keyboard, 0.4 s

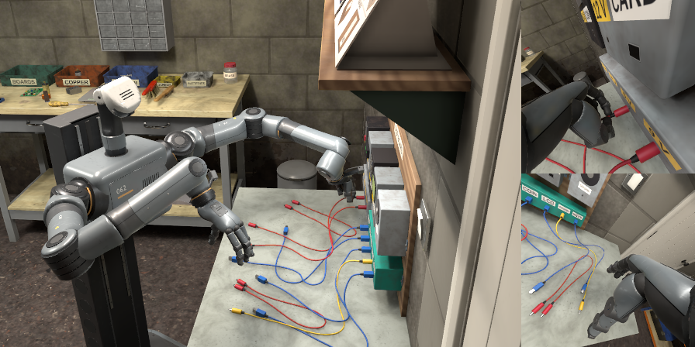R -103 800 1176, 0 100 0, 82 0 -57, 96, tips 17 -13 122, 29 106 123, 6 107 125, -18 107 121. L 288 927 1636, 31 95 -3, -15 1 -99, 0, tips 17 -39 109, 25 -55 110, 6 -44 75, -13 -40 66. Base. Camera 1002, -1 45 89, 100 3 0

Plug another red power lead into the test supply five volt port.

L> thumb 2 -10 -8 index -1 13 -8 middle 0 0 -3 ring 0 0 -2
